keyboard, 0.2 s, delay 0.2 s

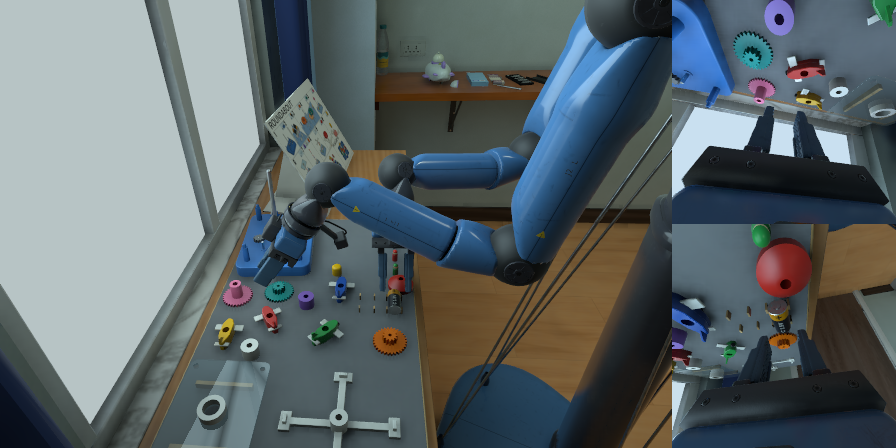R 94 567 628, -5 82 -57, 100 0 -9, 39. L -155 512 616, -58 82 1, -2 0 -100, 30. Base. Camera 1502, -2 55 83, 100 4 0

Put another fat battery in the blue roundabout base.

R> f13
